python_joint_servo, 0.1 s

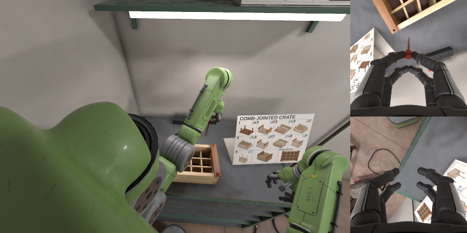R joints -15 2 69 37 127 138 65, 545 -76 166, 0 0 -100, 23 97 0, 38, tips 18 -27 147, 18 27 147, -18 26 147, -18 -26 146. L joints 15 -1 82 44 111 158 26, 545 321 285, 15 4 -99, -33 94 -1, 9, tips 18 11 146, 18 -14 146, -18 -5 145, -18 5 145. Torso joints 841. Base. Head 50 46. Camera 87 62 809, 45 53 -72, 76 -65 0
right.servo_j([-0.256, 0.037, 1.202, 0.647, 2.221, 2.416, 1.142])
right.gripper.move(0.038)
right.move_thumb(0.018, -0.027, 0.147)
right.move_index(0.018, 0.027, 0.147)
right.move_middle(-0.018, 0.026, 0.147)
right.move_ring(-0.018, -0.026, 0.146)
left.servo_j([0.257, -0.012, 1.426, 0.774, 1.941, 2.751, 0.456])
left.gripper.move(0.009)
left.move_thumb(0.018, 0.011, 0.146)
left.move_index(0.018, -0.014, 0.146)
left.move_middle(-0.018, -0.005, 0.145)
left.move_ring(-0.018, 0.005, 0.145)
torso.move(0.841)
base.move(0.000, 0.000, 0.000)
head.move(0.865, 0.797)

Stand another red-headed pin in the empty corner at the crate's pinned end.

right.servo_j([-0.256, 0.037, 1.202, 0.648, 2.222, 2.416, 1.143])
right.move_thumb(0.018, -0.026, 0.147)
right.move_middle(-0.018, 0.027, 0.146)
left.servo_j([0.161, -0.073, 1.501, 0.760, 1.894, 2.806, 0.459])
left.gripper.move(0.000)
left.move_thumb(0.018, -0.006, 0.138)
left.move_index(0.018, 0.012, 0.133)
left.move_middle(-0.018, 0.017, 0.132)
left.move_ring(-0.018, -0.017, 0.132)
head.move(0.863, 0.798)
